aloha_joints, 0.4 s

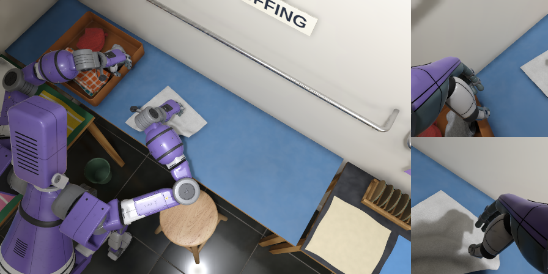R joints 123 48 -71 113 53 -92 69, 596 -174 861, 6 -1 -100, 98 -18 7, 35, tips 15 22 124, 21 72 125, 4 71 126, -12 72 122. L joints 132 35 -72 92 65 -79 42, 655 89 922, 8 -2 -100, -97 24 -8, 35, tips 15 -22 124, 21 -71 125, 4 -72 125, -13 -72 122. Torso joints 217. Base. Camera 156 -570 2126, 31 16 -93, 49 -87 1
[2.308, 0.606, -1.259, 1.609, 1.143, -1.379, 0.734, 0.36, 0.015, -0.022, 0.124, 0.021, -0.071, 0.125, 0.004, -0.072, 0.125, -0.013, -0.072, 0.122, 2.150, 0.838, -1.233, 1.975, 0.930, -1.613, 1.203, 0.36, 0.015, 0.022, 0.124, 0.021, 0.072, 0.125, 0.004, 0.071, 0.126, -0.012, 0.072, 0.122, 0.217, 0.000, 0.000, 0.000]

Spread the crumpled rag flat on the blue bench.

[2.297, 0.362, -1.296, 1.399, 1.091, -1.350, 0.743, 0.36, 0.015, -0.022, 0.124, 0.021, -0.072, 0.125, 0.004, -0.072, 0.125, -0.013, -0.072, 0.122, 2.136, 0.895, -1.222, 1.865, 0.941, -1.553, 1.110, 0.36, 0.015, 0.021, 0.124, 0.021, 0.072, 0.125, 0.004, 0.072, 0.125, -0.012, 0.072, 0.122, 0.217, 0.000, 0.000, 0.000]
